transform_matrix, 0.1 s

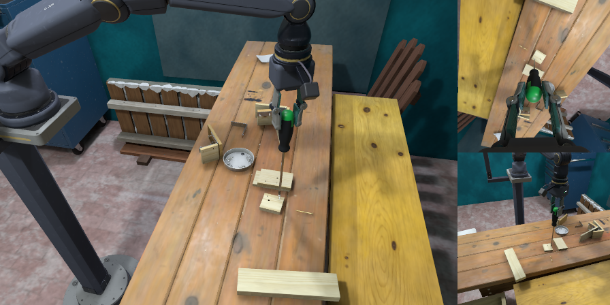R 697 49 258, 0 0 -100, -89 -45 0, 30. Camera 732 -516 668, -21 72 -66, 97 24 -5
matrix: 0.450 -0.893 -0.002 0.697 -0.893 -0.450 -0.001 0.049 0.000 0.002 -1.000 0.258; gripper: 0.030

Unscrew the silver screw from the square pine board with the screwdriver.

matrix: 0.010 -1.000 0.002 0.697 -1.000 -0.010 -0.002 0.049 0.002 -0.002 -1.000 0.259; gripper: 0.000
